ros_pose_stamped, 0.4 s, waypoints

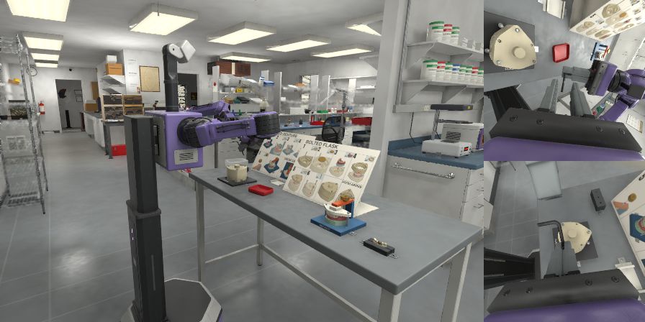R 411 -42 207, 0 70 -71, 100 0 0, 5. L 410 31 272, 0 -71 -71, 0 -71 71, 26. Base. Camera -401 -1299 471, 53 82 -22, 84 -54 1
right_pose: {position: {x: 0.4109, y: -0.0417, z: 0.2074}, orientation: {x: -0.656, y: -0.652, z: -0.269, w: 0.269}}
right_gripper: {position: 0.0045}
left_pose: {position: {x: 0.4101, y: 0.0309, z: 0.2715}, orientation: {x: 0.923, y: 0.001, z: 0.000, w: 0.384}}
left_gripper: {position: 0.0261}
base: {forward: 0.0000, left: 0.0000, turn_left: 0.000}

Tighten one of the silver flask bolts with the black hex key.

right_pose: {position: {x: 0.4108, y: -0.0418, z: 0.2075}, orientation: {x: -0.656, y: -0.652, z: -0.269, w: 0.269}}
right_gripper: {position: 0.0001}
left_pose: {position: {x: 0.4109, y: -0.0040, z: 0.2364}, orientation: {x: 0.923, y: -0.001, z: -0.005, w: 0.385}}
left_gripper: {position: 0.0253}
